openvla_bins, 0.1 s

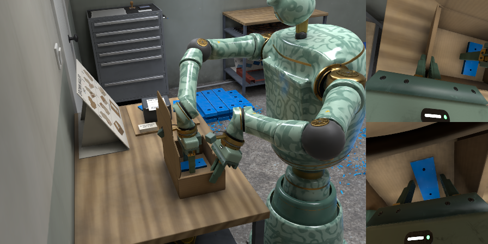R 22 147 1282, 6 89 45, -26 -42 87, 64. L 92 173 1137, -41 86 32, -25 -44 86, 9. Base. Camera 736, -6 -89 -46

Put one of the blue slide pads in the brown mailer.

128 128 128 128 128 128 151 128 128 128 128 128 128 0 128 128 128
